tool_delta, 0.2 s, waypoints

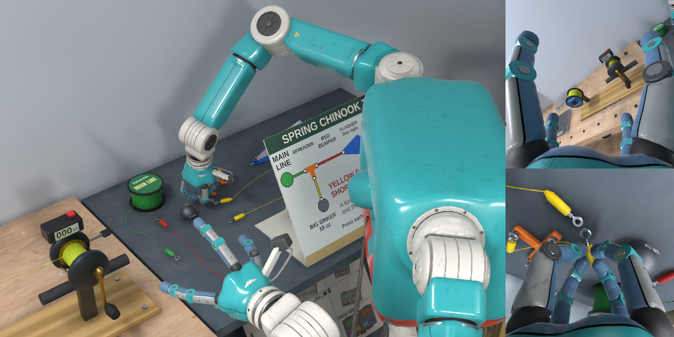R -158 1226 1649, -5 97 25, -95 3 -31, 14, tips 0 -13 122, 10 0 122, 0 14 121, -10 0 123. L -89 827 941, -64 7 76, 76 -5 64, 126, tips 0 73 123, 73 0 123, 0 -73 123, -73 0 123. Base. Camera 1258, -1 57 82, 100 3 0

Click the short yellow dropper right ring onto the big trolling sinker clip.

R507495494488503533486t500506497i488500493m500490495r512500493 L500499500500500500500 B500500500
